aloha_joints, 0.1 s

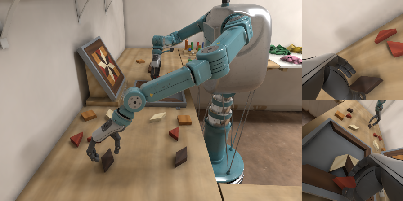R joints 61 34 -69 112 63 -69 -3, 417 -56 70, -4 -12 -99, 30 94 -12, 29, tips 15 26 124, 21 69 125, 4 71 125. L joints 75 62 -87 48 82 -35 18, 570 619 46, 0 0 -100, -90 -43 0, 52, tips 15 -13 125, 21 -80 125, 4 -81 126. Torso joints 297. Base. Camera 390 1122 519, 5 -88 -47, -100 -5 0
[1.313, 1.079, -1.523, 0.836, 1.435, -0.603, 0.316, 0.54, 0.015, -0.013, 0.125, 0.021, -0.080, 0.125, 0.004, -0.081, 0.126, 1.071, 0.595, -1.212, 1.947, 1.102, -1.205, -0.046, 0.30, 0.015, 0.026, 0.124, 0.021, 0.069, 0.125, 0.004, 0.071, 0.125, 0.297, 0.000, 0.000, 0.000]

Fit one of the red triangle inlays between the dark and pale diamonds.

[1.313, 1.079, -1.522, 0.837, 1.436, -0.602, 0.316, 0.54, 0.015, -0.013, 0.125, 0.021, -0.080, 0.125, 0.004, -0.081, 0.126, 1.100, 0.507, -1.249, 1.872, 1.196, -1.210, -0.252, 0.15, 0.016, 0.037, 0.121, 0.020, 0.062, 0.123, 0.004, 0.066, 0.124, 0.297, 0.000, 0.000, 0.000]
